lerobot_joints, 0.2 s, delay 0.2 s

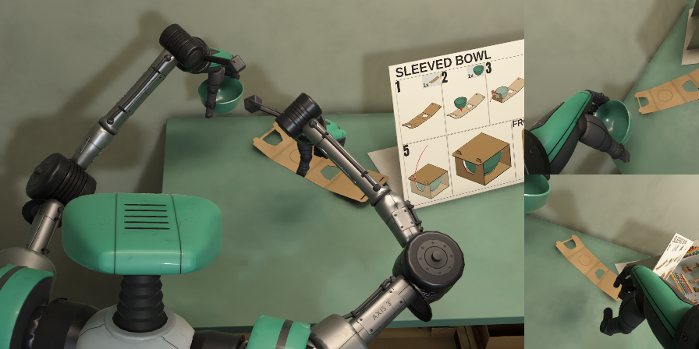R joints 122 42 -77 97 66 -95 67, 637 -158 134, -1 1 -100, 96 -28 -1, 27, tips 16 18 108, 16 76 109, 6 44 74, -10 40 66, -21 39 60. L joints 111 10 -48 60 46 -89 25, 738 53 186, 6 -1 -100, -98 18 -7, 91, tips 15 8 124, 21 -100 125, 4 -97 125, -12 -92 121, -28 -93 108. Torso joints 83. Base. Camera -504 -328 1176, 71 17 -68, 24 -97 1
{"right_j1.pos": 121.6, "right_j2.pos": 41.6, "right_j3.pos": -77.2, "right_j4.pos": 97.2, "right_j5.pos": 65.5, "right_j6.pos": -95.4, "right_j7.pos": 66.9, "right_grip.pos": 28, "right_thumb_x.pos": 15.8, "right_thumb_y.pos": 18.0, "right_thumb_z.pos": 107.8, "right_index_x.pos": 15.9, "right_index_y.pos": 75.8, "right_index_z.pos": 109.2, "right_middle_x.pos": 5.9, "right_middle_y.pos": 43.8, "right_middle_z.pos": 74.0, "right_ring_x.pos": -9.9, "right_ring_y.pos": 39.8, "right_ring_z.pos": 66.0, "right_little_x.pos": -21.1, "right_little_y.pos": 38.9, "right_little_z.pos": 59.6, "left_j1.pos": 111.4, "left_j2.pos": 10.5, "left_j3.pos": -48.1, "left_j4.pos": 60.2, "left_j5.pos": 46.2, "left_j6.pos": -89.1, "left_j7.pos": 25.2, "left_grip.pos": 95, "left_thumb_x.pos": 14.9, "left_thumb_y.pos": 7.8, "left_thumb_z.pos": 124.3, "left_index_x.pos": 21.0, "left_index_y.pos": -100.0, "left_index_z.pos": 124.8, "left_middle_x.pos": 3.9, "left_middle_y.pos": -96.8, "left_middle_z.pos": 125.4, "left_ring_x.pos": -12.5, "left_ring_y.pos": -91.8, "left_ring_z.pos": 121.5, "left_little_x.pos": -28.0, "left_little_y.pos": -93.2, "left_little_z.pos": 107.8, "t1.pos": 82.6, "forward.pos": 0.0, "left.pos": 0.0, "turn_left.pos": 0.0}

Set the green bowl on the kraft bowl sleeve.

{"right_j1.pos": 115.5, "right_j2.pos": 33.8, "right_j3.pos": -81.0, "right_j4.pos": 80.5, "right_j5.pos": 56.9, "right_j6.pos": -87.9, "right_j7.pos": 68.1, "right_grip.pos": 20, "right_thumb_x.pos": 15.9, "right_thumb_y.pos": 24.3, "right_thumb_z.pos": 104.9, "right_index_x.pos": 17.2, "right_index_y.pos": 67.8, "right_index_z.pos": 105.8, "right_middle_x.pos": 6.5, "right_middle_y.pos": 43.7, "right_middle_z.pos": 73.2, "right_ring_x.pos": -9.8, "right_ring_y.pos": 40.4, "right_ring_z.pos": 64.9, "right_little_x.pos": -21.3, "right_little_y.pos": 39.1, "right_little_z.pos": 58.1, "left_j1.pos": 111.8, "left_j2.pos": 10.5, "left_j3.pos": -47.9, "left_j4.pos": 60.1, "left_j5.pos": 46.7, "left_j6.pos": -89.8, "left_j7.pos": 25.0, "left_grip.pos": 79, "left_thumb_x.pos": 14.8, "left_thumb_y.pos": -6.7, "left_thumb_z.pos": 127.2, "left_index_x.pos": 20.3, "left_index_y.pos": -88.2, "left_index_z.pos": 127.0, "left_middle_x.pos": 4.0, "left_middle_y.pos": -92.9, "left_middle_z.pos": 125.4, "left_ring_x.pos": -12.5, "left_ring_y.pos": -91.6, "left_ring_z.pos": 121.5, "left_little_x.pos": -28.0, "left_little_y.pos": -93.2, "left_little_z.pos": 107.9, "t1.pos": 82.6, "forward.pos": 0.1, "left.pos": 0.1, "turn_left.pos": 0.0}
